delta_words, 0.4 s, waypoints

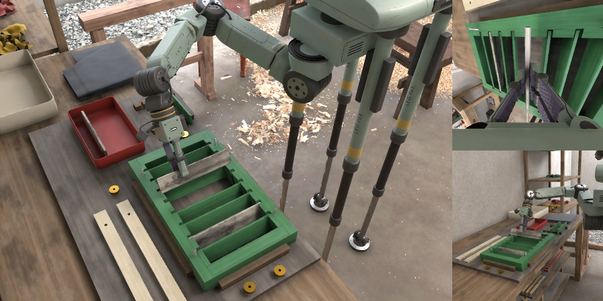R -122 861 793, 28 85 -45, -46 53 72, 7. Base. Camera 981, 0 71 71, 100 0 0

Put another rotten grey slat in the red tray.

R left 57 up 35 away 49 tipaway 1 ccw 18 tipleft 12 close 7 B500500500
